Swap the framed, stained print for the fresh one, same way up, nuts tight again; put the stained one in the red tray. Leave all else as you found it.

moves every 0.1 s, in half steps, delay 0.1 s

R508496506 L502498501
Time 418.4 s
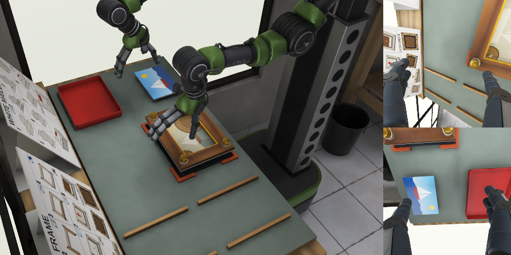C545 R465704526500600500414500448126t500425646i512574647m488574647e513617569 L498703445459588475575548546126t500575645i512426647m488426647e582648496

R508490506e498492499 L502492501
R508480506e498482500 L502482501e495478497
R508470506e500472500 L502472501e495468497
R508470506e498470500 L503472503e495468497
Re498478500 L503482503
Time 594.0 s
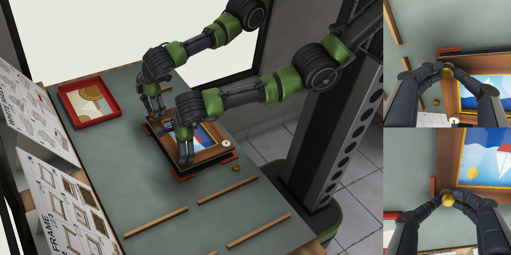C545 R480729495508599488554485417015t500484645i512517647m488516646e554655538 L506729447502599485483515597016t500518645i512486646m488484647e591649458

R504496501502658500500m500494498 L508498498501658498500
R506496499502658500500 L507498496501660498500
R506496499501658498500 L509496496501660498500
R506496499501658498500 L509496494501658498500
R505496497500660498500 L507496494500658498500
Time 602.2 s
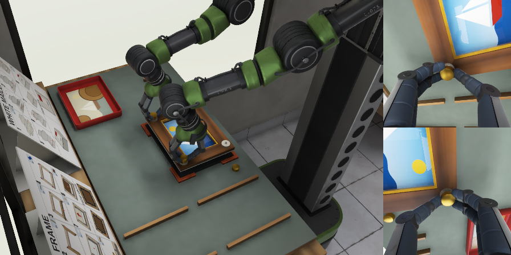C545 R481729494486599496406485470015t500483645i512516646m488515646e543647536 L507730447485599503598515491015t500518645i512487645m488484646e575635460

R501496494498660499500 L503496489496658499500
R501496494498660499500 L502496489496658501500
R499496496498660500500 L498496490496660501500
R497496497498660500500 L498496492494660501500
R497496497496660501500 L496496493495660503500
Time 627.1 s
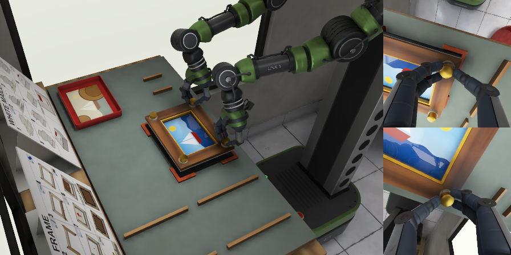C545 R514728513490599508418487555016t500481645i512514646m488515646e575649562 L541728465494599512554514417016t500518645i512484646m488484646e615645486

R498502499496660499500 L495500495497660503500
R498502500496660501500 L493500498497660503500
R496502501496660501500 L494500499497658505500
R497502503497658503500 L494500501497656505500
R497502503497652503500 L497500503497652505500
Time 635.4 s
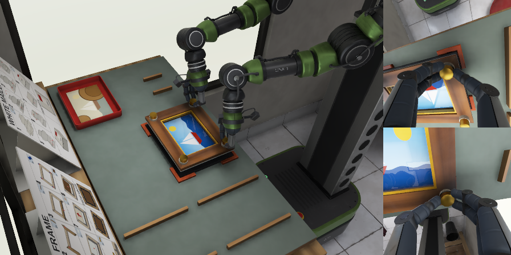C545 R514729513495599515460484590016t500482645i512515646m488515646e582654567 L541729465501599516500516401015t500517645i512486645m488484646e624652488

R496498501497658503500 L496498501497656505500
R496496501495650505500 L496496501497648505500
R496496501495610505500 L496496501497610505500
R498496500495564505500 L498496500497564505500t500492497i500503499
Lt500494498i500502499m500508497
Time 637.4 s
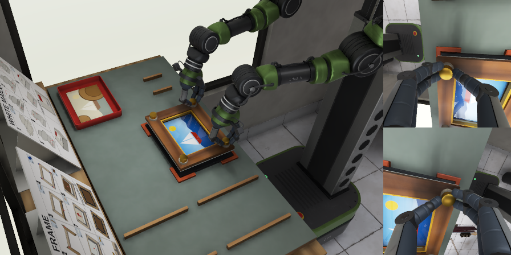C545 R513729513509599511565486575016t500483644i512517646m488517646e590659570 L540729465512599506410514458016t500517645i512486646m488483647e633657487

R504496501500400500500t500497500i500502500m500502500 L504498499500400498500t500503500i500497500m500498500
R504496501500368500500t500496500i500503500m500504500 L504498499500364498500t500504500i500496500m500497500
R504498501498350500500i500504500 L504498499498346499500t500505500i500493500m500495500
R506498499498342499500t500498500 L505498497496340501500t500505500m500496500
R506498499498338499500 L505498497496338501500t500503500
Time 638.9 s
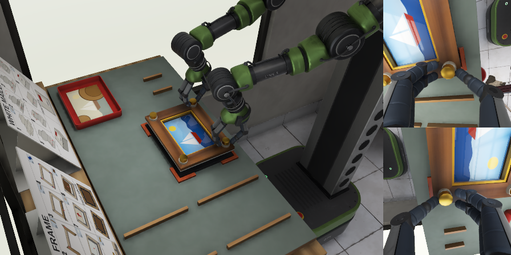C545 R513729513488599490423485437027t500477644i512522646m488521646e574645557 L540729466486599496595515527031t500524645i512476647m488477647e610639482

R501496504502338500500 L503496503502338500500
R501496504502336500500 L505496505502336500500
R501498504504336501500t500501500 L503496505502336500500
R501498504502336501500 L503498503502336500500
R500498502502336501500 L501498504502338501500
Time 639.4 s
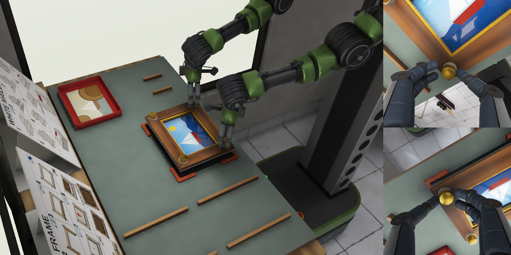C545 R513729513504599485523485404026t500478644i512522646m488521646e580649558 L540729465498599485517515597031t500524645i512476647m488477647e618646480

R500498502502338501500t500499501i500501500m500501500 L500498502502338501500
R500498502501338504500 L500498502503338503500
R500498500501338504500t500498501 L500496502503338503500
R500498500499342504500i500501500m500501500 L499496502501342504500
R500496498499348504500t500498500m500501500 L499496502501348504500
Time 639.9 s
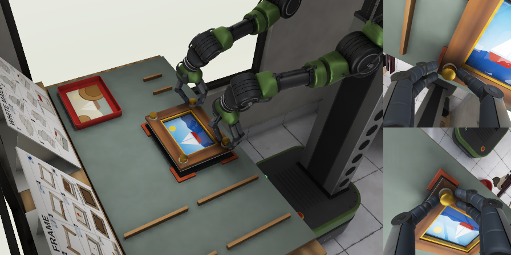C545 R514729513515599497596484479028t500477645i512522647m488522646e588657564 L540729465512599491420515558031t500524645i512476647m488477647e629654483

R498496499499382504500m500501500 L496498501501382504500
R496498501499428504500t500499500 L496498501501428504500
hold
hold
L502498501
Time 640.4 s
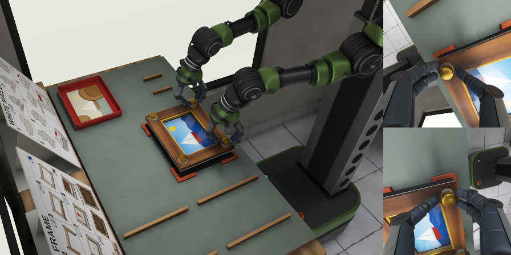C545 R513729513513599506591486539030t500476645i512523647m488523646e591659569 L540729465514599500401514500031t500524645i512476647m488477647e633657486

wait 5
R504500501
hold
hold
hold
Rt500505500i500494500m500495500 L502498501500498500500t500495500i500506500m500506500
Rt500506500i500496500m500496500 Lt500490500i500511500
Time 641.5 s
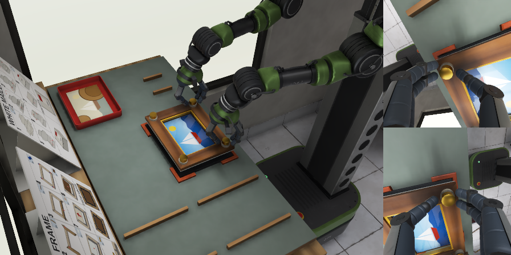C545 R513729513512599506591486540030t500476645i512523647m488523646e591659569 L540729465514599500401514499031t500524645i512476647m488477647e633657486

R500498500t500503499i500497499m500497499 L502498501500500500500i500507500
R500498500500504500500t500502500i500497500m500498500 L502498501500506500500t500495500i500505500m500506500
R500498502500524500500t500504500i500495500m500496500 L504498501500526500500t500499499i500501499m500502499
R502498501500550500500t500503501i500496501 L505498503500550500500t500495498i500504498m500505498
R503498503500588500500t500504500i500501500m500501500 L505500503500588500500t500491496i500507497m500507497
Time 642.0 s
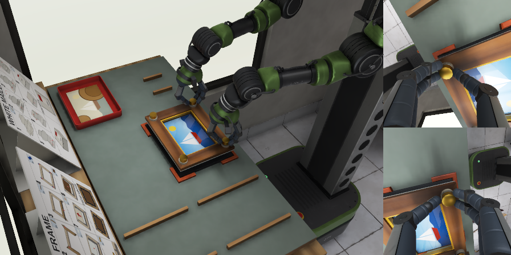C545 R513729513513599505592486537021t500481645i512518647m488519646e591659569 L540729465514599500401514503018t500518646i512484647m488482647e633657486

R503498503500622500500t500501499i500498499m500499499 L505500503500620500500t500488495i500508497m500507497
R501498504500644500500t500505498i500495498m500496499 L505498505500642500500i500506498
R501498504500654502500t500508497i500492498m500492498 L505498505502654501500
R501496504502656501500i500493498m500493498 L505498505502658501500t500489496i500505499m500506498
R503496503502658501500t500508497i500492497 L507496502502660501500
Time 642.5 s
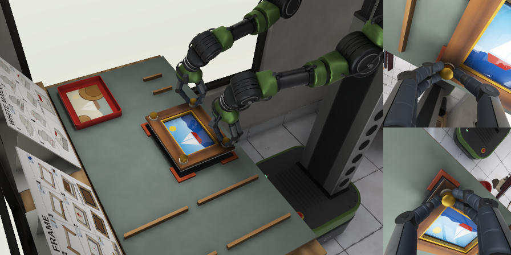C545 R514729514514599492586484452016t500483645i512517647m488517646e587655563 L540729466509599488439515578016t500518645i512486645m488484646e627653482

R503496503502658501500t500509497m500494498 L507498502502660500500
R502496501502658501500i500492497 L508498500504660499500
R502496501502658500500 L508498500503658497500
R504496501502658500500 L508496498501658498500
R504496499501660498500 L508496498501658498500
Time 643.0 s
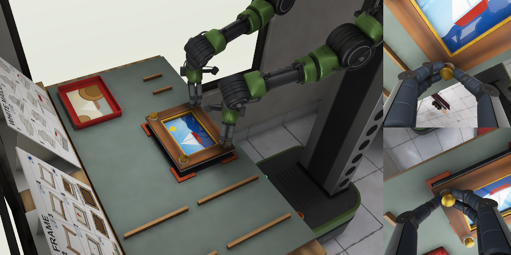C545 R514729514501599485509485402016t500483645i512516646m488516646e580650558 L540729466495599486531515594015t500517645i512486646m488484646e618646480

R504496499501660498500 L507496496499658496500
R501496498501660498500 L507496494499660496500
R501496498500658498500 L505496495499660496500
R501496498500658498500 L504498493500660498500
R501496498498660499500 L502496493498658499500
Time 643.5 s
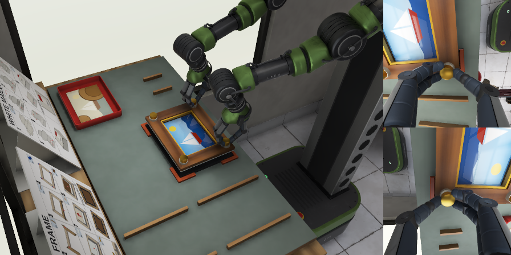C545 R514729513487599493417485446016t500483645i512516646m488516646e574645557 L541729466485599498597515517015t500517645i512486646m488484646e611640482

R499496496498660499500 L501496494498658499500
R499496496498660499500 L499496494496660499500
R497496497496660499500 L499498494496660501500
R497498497496660501500 L497496495496660501500
R496498499496660501500 L495496497496660501500
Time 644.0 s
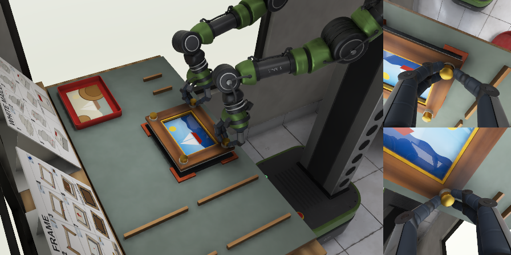C545 R514729513487599509413485548016t500482645i512515646m488515646e577650563 L541729465491599513561516422015t500517645i512486646m488484646e617646486

R496498499496660501500 L496496499495660503500
R496498499496660501500 L496498499497660503500
R496498499497660503500 L496498501497658503500
R496498501497658503500 L496498501497656503500
R496498501495650505500 L499496502497648505500
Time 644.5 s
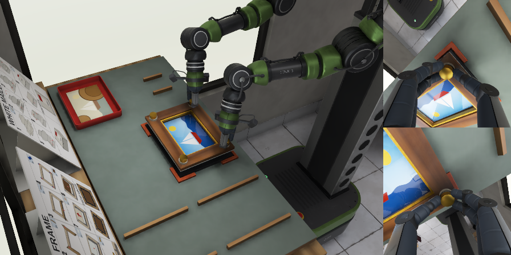C545 R514729513503599516513483598016t500482645i512515646m488515646e587657569 L540729465509599513449516415015t500517645i512486646m488483646e629655488

R496496501495610505500 L499496502497610505500
R498496500495564505500
Rt500511496i500494499m500496499 L500496500499528502500
R500496500499510502500
hold
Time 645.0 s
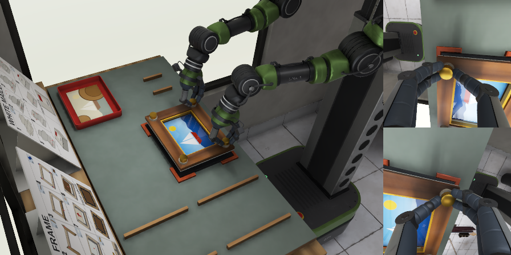C545 R514729513509599511565486575016t500483645i512516646m488516646e590659570 L540729465513599506411514457015t500517645i512486646m488483646e632657488

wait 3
R500498502t500509496i500492497m500494498
hold
L502496501
hold
hold
R502496500500496500500t500505498i500496498m500497499 L502496501500494500500t500494498i500504499m500504499
R502496500500482500500t500501500i500499500m500499500 L504496501500482500500t500499500i500501500m500501500
R504498501500442500500t500499500i500501500m500501500 L504496501500442500500t500501500i500499500m500499500
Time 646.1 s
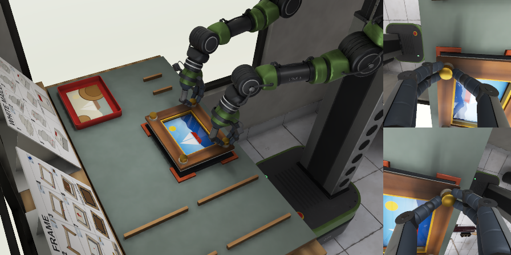C545 R513729513509599510566486574016t500483645i512516647m488517646e590659570 L540729465513599506410514458016t500517645i512485646m488483646e632657487

R504498501500400500500t500497500i500502500m500503500 L506498499500400500500t500502500i500497500m500498500
R504498501500368500500t500496500i500504500m500504500 L506498499500366500500t500503500i500496500m500496500
R506498499498350500500t500495500i500506500m500505500 L506498499498350500500t500505500i500492500m500495500
R506498499498342500500t500495500m500504500 L503498497498342500500t500505500
R506496499498338499500t500495500m500503500 L503498497496338501500m500498500
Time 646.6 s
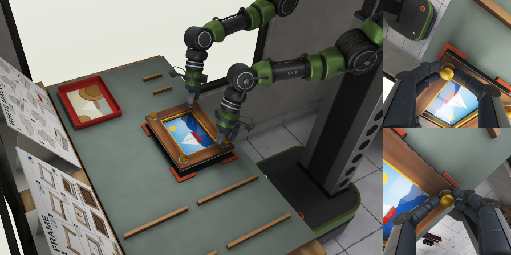C545 R514729513501599516509484598025t500478645i512520647m488520647e586657569 L541729465507599514454515413024t500521645i512481647m488479647e629655488

R506496499498336499500t500498500 L503496497496336501500i500498500
R504496499498336499500 L506496499498336499500
R504498501497336497500t500501500 L506496499498338499500
R507496502499338496500 L506496501500338498500
R507496502499338496500 L507496502500338498500
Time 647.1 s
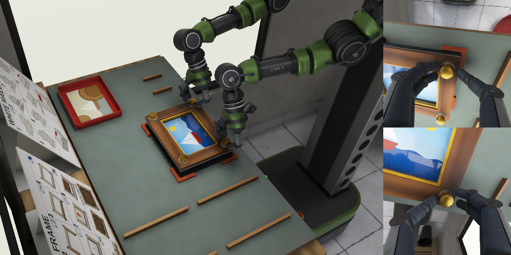C545 R514729513486599506410485541031t500475645i512523647m488523647e576649562 L540729465490599511567515427031t500525645i512477647m488477647e616645486

R507496502500338498500 L509496502500338498500
R505496503501338498500 L509496502499338496500
R505496505501338498500 L507496502501338496500
R503496505502338500500 L505496503501338498500
R503496503502338500500 L505496503501336498500
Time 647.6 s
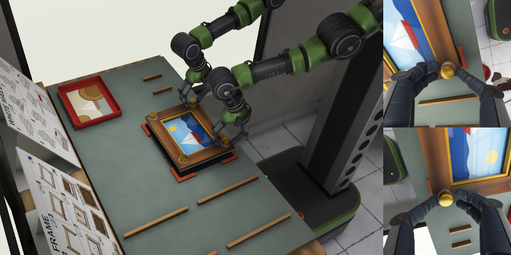C545 R513729513487599492417485446031t500475645i512523647m488523647e573645557 L540729466485599497597515517031t500525645i512477647m488477647e611640482

R503496503502338500500 L503496503502336500500
R503496503504336499500 L505496505502338500500
R501498504504336501500 L503496505502338500500
R499498504502336501500 L503498503502338500500
R500498502502338501500 L500498502502336501500
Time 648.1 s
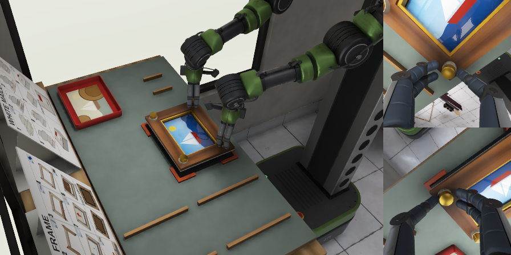C545 R513729513502599485512485402031t500475645i512523647m488523647e580649558 L540729466496599485528515595031t500525645i512477647m488477647e618646480

R500498502502338501500 L500498502502336501500
R500498500500338502500 L500498502502338501500
R500498500500338502500 L500498502503338503500
R498498500499342504500 L499498502501342504500
R498496500499348504500 L499498502501348504500
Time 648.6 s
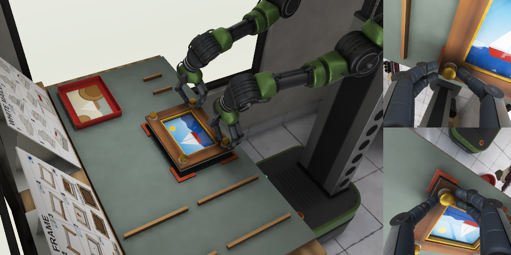C545 R514729513515599495593484468031t500475645i512523647m488523647e588656564 L540729465512599490427515566031t500525645i512477647m488477647e629654483

R498496500499382504500 L496496501501382504500
R498498500499428504500 L497496503501428504500
R498498500 L499498502
hold
hold
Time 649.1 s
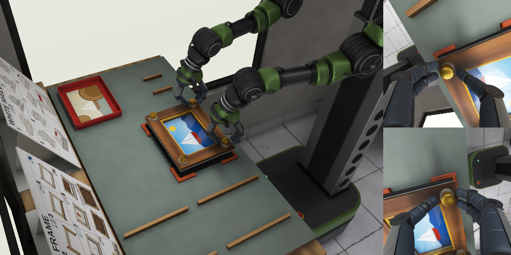C545 R513729513513599506591486539031t500475645i512523647m488523647e591659569 L540729465514599500401514500031t500525645i512477647m488477647e633657486

hold
R502498501500498500500i500497500m500498500 Lt500498500i500502500m500502500
Rt500509501i500494500m500490500 Lt500490500i500510500m500505500
R502498501500500500500t500511501 L502498501498502500500t500489500i500510500m500505500
R502498501500506500500t500507500i500494500m500495500 L502498501498506500500t500495500i500505500m500505500
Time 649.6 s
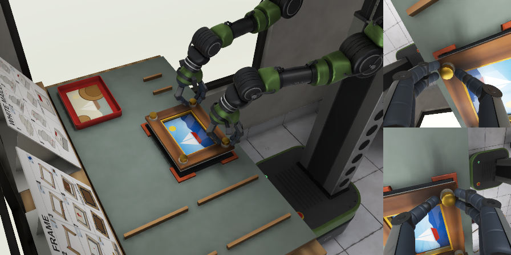C545 R513729513513599506590486540020t500481646i512519647m488518647e591659569 L540729465514599500401514499020t500519646i512483647m488480647e633657486

R502498501500526500500t500505500i500494500m500500499 L502498501500524500500t500500499i500504500m500505500
R502498501500552500500t500504498i500497499m500495498 L505498503500550500500i500501500m500502500
R503498503500588500500t500508497i500496498m500492498 L505498503500588500500t500493498i500504499m500502499
R503498503500620500500t500509496i500496497m500491497 L505498503500620500500t500488497i500506497m500504498
R503498503500642500500i500495498m500493498 L503498505500642500500t500486496i500509497m500507497
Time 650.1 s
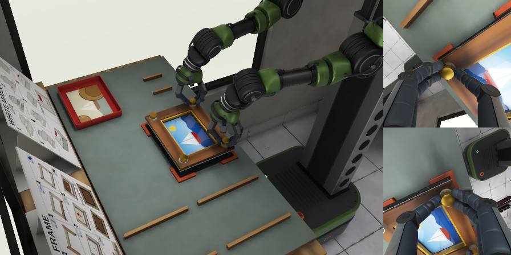C545 R513729513515599502598485510016t500483646i512516647m488517647e590659568 L540729465514599495405514529018t500519645i512486647m488483647e632657485

R501498504500654502500t500509496i500494498m500492497 L503498505502654500500m500508497
R501496504503658503500t500510496i500493498m500491497 L505498505502658501500
R501496504503658503500 L507496502502658501500i500507497
R503496503502658501500 L507498502504658501500
R502496501502658501500i500492497 L508498500502658500500
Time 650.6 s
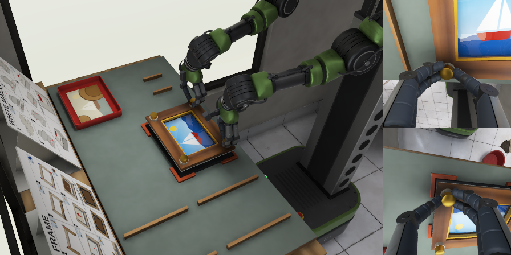C545 R514729514507599487549485414015t500484645i512517646m488516647e584653560 L540729466501599485488515598015t500517645i512487646m488484646e623650481

R502496501502658500500 L508496500501660498500
R504496499502658500500 L508496498501660498500
R504496499502658500500 L507496496501658496500
R504496499501660498500 L509496496499658496500
R504496499500660498500 L507496494500658498500
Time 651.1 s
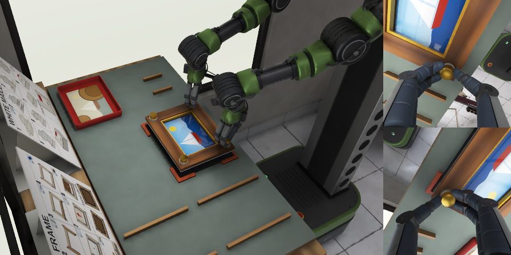C545 R514729514493599487457485411015t500484645i512516646m488516646e577647556 L540729466488599491575515565015t500517646i512487646m488484646e614642480

R503496497500660498500 L506496492498658499500
R501496498500658498500 L504496493498658499500
R499496496498658499500 L502496493496658499500
R499496496498660499500 L500496492496660499500
R499496496498660499500i500494499m500493498 L498496492496660499500
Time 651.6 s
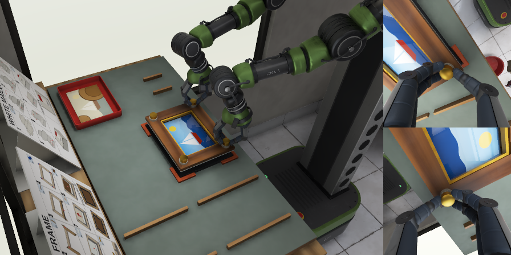C545 R515729513485599501401485496015t500483645i512515646m488515646e574646559 L541729466486599507592516465015t500517645i512486646m488484646e612642484

R499496496496660499500 L499496494496660499500
R497496497496660501500 L497496495496660501500
R497496497496660501500 L497496495496660501500
R495498497496660501500 L495496497497658503500
R496498499496660501500 L496496499497658503500
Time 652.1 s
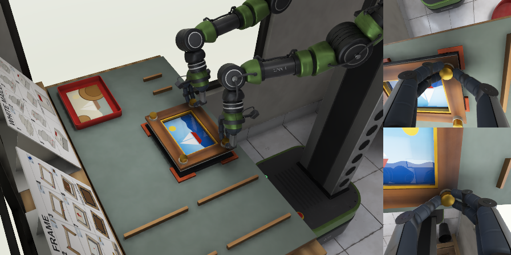C545 R514729513493599514450484585015t500483645i512515647m488515647e580653565 L541729465500599516511516402015t500517645i512486646m488483646e621650488

R496498499497660503500 L496496499497658503500
R496498501497658503500 L496496501497656503500
R496498501495650505500 L497496503497648505500
R496496501495612505500 L499496502497610505500
L498496500
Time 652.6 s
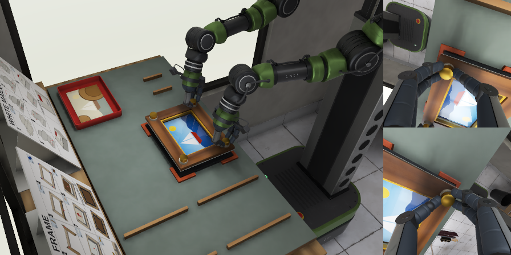C545 R514729513509599513556484581015t500483645i512515647m488515647e589659570 L540729465513599508416515448015t500517645i512486646m488483646e632657488

L500496500499528502500
R498498500499510502500t500508497i500497498m500495498
R500498500t500509497
Ri500496498
Ri500494498m500492497
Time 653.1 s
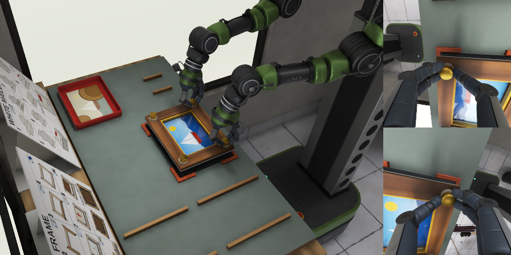C545 R513730513509599510566486574016t500484645i512517646m488516647e590659570 L540729465513599506410514458015t500517645i512486646m488483646e632657488

Rt500507497i500495498m500493497
R502496501500498500500t500504499i500497499m500496499 L500498502500498500500t500493498i500504499m500505499
R502496501500492500500t500501500i500499500m500499500 L500498502500492500500t500499500i500501500m500501500
R502496501500472500500t500499500i500501500m500501500 L502498501500472500500t500501500i500499500m500499500
R504498501500430500500t500498500i500503500m500503500 L504498501500430500500t500503500i500498500m500498500
R504498501500390500500t500497500i500504500m500504500 L506498501500390500500t500504499i500497499m500497499
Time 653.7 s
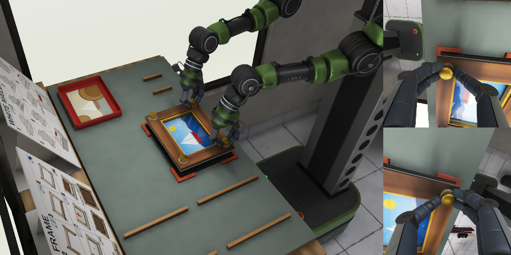C545 R514729513509599512560486579018t500482646i512518647m488517647e590659570 L540729465512599507414514451018t500518646i512485647m488481647e632657488

R504498501500360500500t500495500i500506500m500507500 L506498499500360500500t500506500i500493500m500494500
R506498499498346500500t500495499i500504500m500505500 L505498497498346500500t500506500i500493500m500496500
R506498499498340499500t500495499 L503498497496340501500t500504500
R505496497496338499500i500501500 L503498497496338501500t500501500
R504496499498336499500t500499500 L503496497496338499500
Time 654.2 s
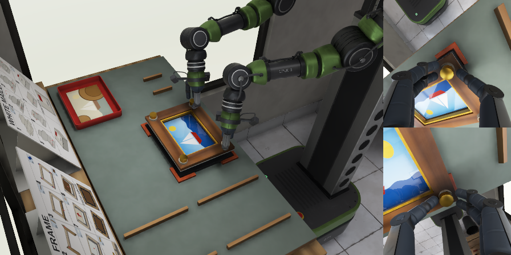C545 R514729513494599514459484590032t500474645i512523647m488523647e582655567 L541729466500599515502515401031t500525646i512477646m488477646e624652488

R506498501498336499500 L505496497498336499500
R506496501500338498500t500501501 L506496499498336499500
R507496502499338496500 L506496501500338498500
R505496503499338496500t500501500 L507496502500338498500
R505496503501338496500 L509496502500338498500
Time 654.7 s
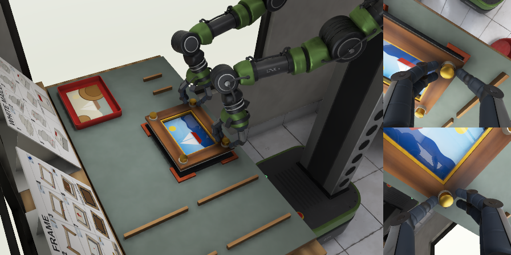C545 R514730513485599502402485513031t500475646i512523647m488524647e576649562 L540729466487599508585515449031t500525646i512477646m488477646e614644486

R505496503501338498500 L509496502500338498500
R505496505501338498500 L507496502501338498500
R505496503502338500500 L507496502501338498500
R503496503502338500500 L505496503501338498500
R501496504502336500500 L503496505502336500500
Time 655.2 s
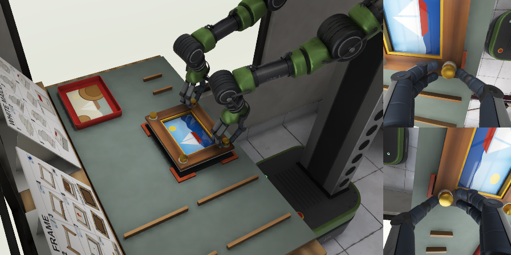C545 R514730513492599487445485418031t500476645i512523647m488524647e574645556 L540729466487599492583515553031t500525646i512477646m488477646e611640481

R501496504502336500500 L503496505502336500500
R501498506502336501500 L501496506502336500500
R501498504502338501500 L501496504504338501500
R500498502503338503500 L500498502502338501500
R500498502503338503500 L500498502502338501500
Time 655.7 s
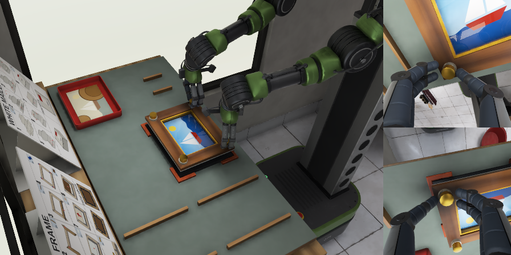C545 R513729513509599488559484421031t500476645i512523647m488524647e584653560 L540729465503599485477515596031t500525646i512477646m488477646e623650481

R500498500501336504500 L500498502502338501500
R500498500500338502500 L500498502500338502500
R498498500500342502500 L499496502501342504500
R498496499499356504500 L498496500501354504500
R496496499499396504500 L496498501501396504500
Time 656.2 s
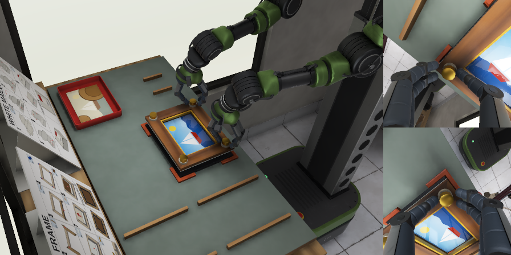C545 R514729513516599503598484515031t500476645i512523647m488524647e590658567 L540729465515599496404515524031t500525646i512477646m488477646e632656485

hold
R498498500499474502500
L502498501499492502500
hold
hold
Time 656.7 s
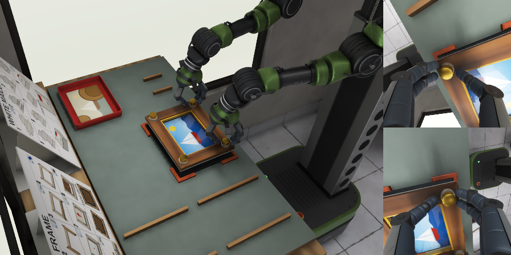C545 R513729513513599506590486540031t500476645i512523647m488524647e591659569 L540729465514599500401514499031t500525646i512477646m488477646e633657486

hold
R502498501500502500500t500504500i500496500m500495500 Lt500496500i500504500m500504500
R502498501t500510500i500490500m500494500 L502498500501500498500t500492500i500507500m500507500
Ri500493500 Lt500496499i500503500m500503500
R502498501500506500500t500505500i500495500m500494500 L502498500500504500500t500497500i500502500m500502500
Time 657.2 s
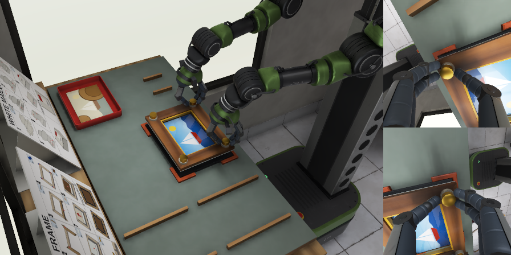C545 R513729513513599505591486540019t500482646i512518647m488519647e591659569 L540729465514599500401514499021t500520646i512481647m488481647e633657486

R502498501500526500500t500501500i500499500m500497500 L502498501500524500500t500500499i500505500m500505500
R503498503500552500500t500505498i500494498m500495498 L503498503500552500500t500501500
R503498503500590500500t500510496i500491497m500492497 L505498503500590500500i500505500m500502500
R503498505500624500500 L505498503500624500500t500496499i500501499m500502499
R503498503502646501500t500511496 L503498503500646500500t500491497i500503498m500503498
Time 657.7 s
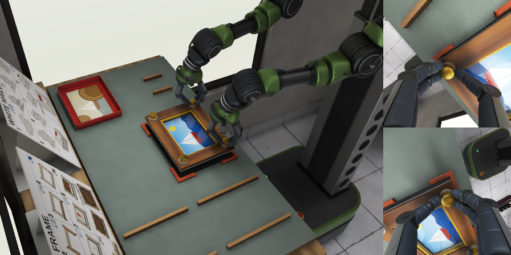C545 R513729513515599501598485509016t500483645i512515646m488517647e590659568 L540729466514599495406515530019t500521645i512485647m488484647e632656485

R503496503502658501500t500512495i500492497m500492497 L503498505502658501500t500489497i500504498m500505498
R503496503502662501500t500513495i500491497m500491497 L503498505502662501500t500489497i500505498m500506498
R503496503502664501500m500490496 L505496503504664501500t500489496i500506497m500507497
R503496503502664501500t500513495 L505496503504664501500t500488496i500508497m500509497
R503496503504664501500 L506496501504664499500t500488495
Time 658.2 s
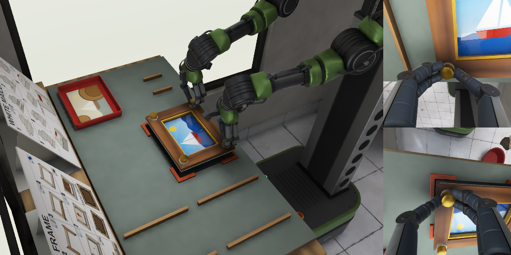C545 R514730514509599487555484418015t500484645i512516646m488516646e585654561 L540729466503599485482516597016t500518645i512486645m488485646e624651481

R504496501504664499500 L506496501502664500500
R504496501504664499500 L508496500502662500500
R504494501502664500500 L508496498501662498500
R504494499501664498500 L507496496500662498500
R502494500500664498500 L505494497500664498500
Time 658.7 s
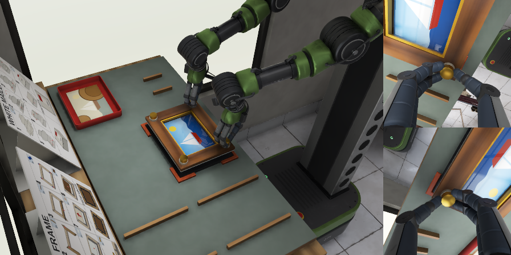C545 R514730513492599488450485415015t500484645i512516646m488516646e576647556 L541729466488599491579515559015t500518645i512486645m488485646e613642480

R501494498500664498500 L505494495500664498500
R501494498500664498500 L503496495498664499500
R500496498498664499500m500492497 L503496495498664499500
R500496498498664499500 L501496494498664499500
R498496499498666499500 L499494494496664499500
